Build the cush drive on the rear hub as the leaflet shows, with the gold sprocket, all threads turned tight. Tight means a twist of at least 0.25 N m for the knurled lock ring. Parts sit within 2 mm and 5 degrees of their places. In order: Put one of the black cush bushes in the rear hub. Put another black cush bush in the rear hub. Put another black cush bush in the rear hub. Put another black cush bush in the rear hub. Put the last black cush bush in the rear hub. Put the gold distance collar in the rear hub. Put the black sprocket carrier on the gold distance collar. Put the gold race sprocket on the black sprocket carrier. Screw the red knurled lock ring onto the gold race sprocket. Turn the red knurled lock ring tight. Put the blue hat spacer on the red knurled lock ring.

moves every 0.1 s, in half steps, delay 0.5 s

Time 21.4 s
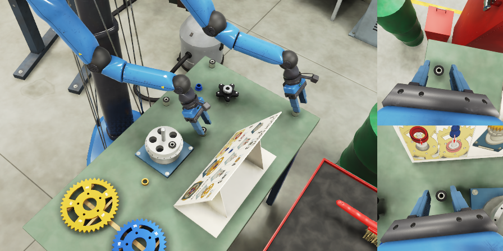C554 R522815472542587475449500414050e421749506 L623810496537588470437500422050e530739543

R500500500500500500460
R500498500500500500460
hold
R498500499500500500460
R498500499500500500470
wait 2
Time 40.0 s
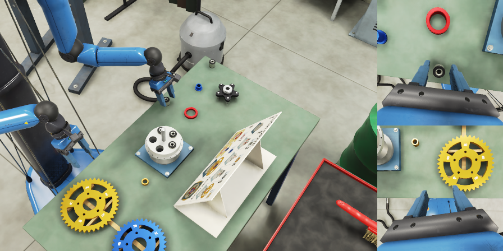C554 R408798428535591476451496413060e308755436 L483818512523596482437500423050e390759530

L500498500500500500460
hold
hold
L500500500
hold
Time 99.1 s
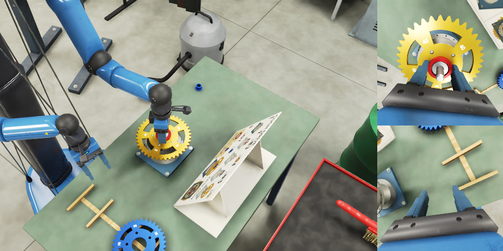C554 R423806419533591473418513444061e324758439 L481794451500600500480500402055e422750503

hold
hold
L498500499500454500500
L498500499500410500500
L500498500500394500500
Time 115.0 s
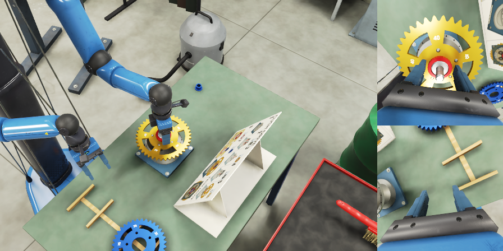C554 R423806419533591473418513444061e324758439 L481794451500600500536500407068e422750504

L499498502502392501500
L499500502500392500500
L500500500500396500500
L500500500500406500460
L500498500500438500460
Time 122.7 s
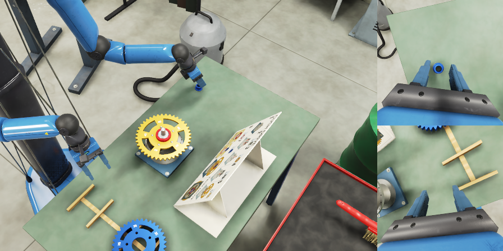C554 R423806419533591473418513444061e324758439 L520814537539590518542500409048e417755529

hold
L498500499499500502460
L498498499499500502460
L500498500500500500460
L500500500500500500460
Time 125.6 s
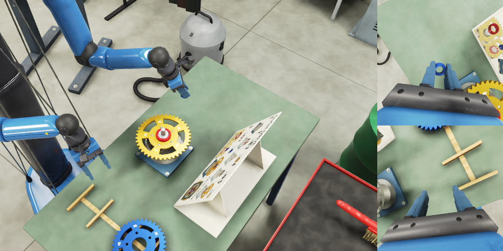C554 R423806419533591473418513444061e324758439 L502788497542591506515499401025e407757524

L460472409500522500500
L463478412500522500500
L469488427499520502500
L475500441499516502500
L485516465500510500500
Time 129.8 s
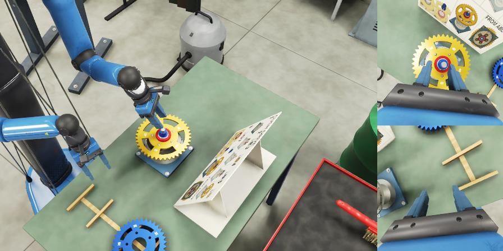C554 R423806419533591473418513444061e324758439 L479777456541591490478500402048e406756514

L447532587504494500500
L448534585505494498500
L450532585507494499500
L459524569
L470518548504496500500
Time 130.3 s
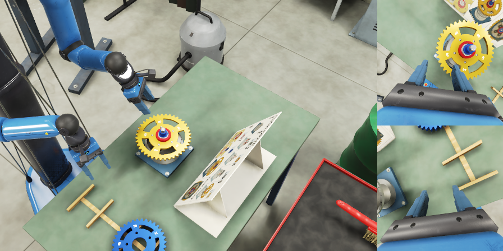C554 R423806419533591473418513444061e324758439 L466781478541591494483501401060e391759531

L485510524
hold
hold
hold
L500500500
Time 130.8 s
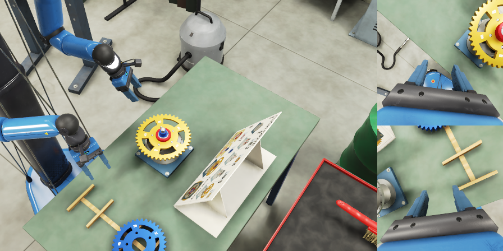C554 R423806419533591473418513444061e324758439 L453788499542591499488505401060e370754548

hold
hold
hold
hold
hold
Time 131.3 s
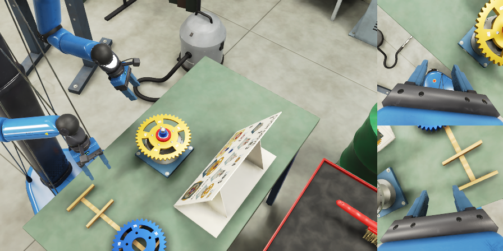C554 R423806419533591473418513444061e324758439 L452789500542591501489506401060e367753550

hold
hold
hold
hold
hold
hold
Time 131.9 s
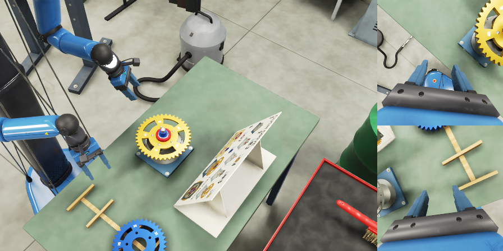C554 R423806419533591473418513444061e324758439 L452789501542591501489506401060e367753550

hold
hold
hold
hold
hold
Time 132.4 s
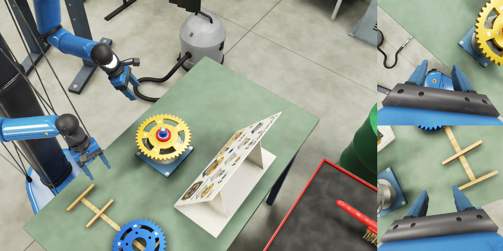C554 R423806419533591473418513444061e324758439 L452789501542591501489506401060e368753550

done
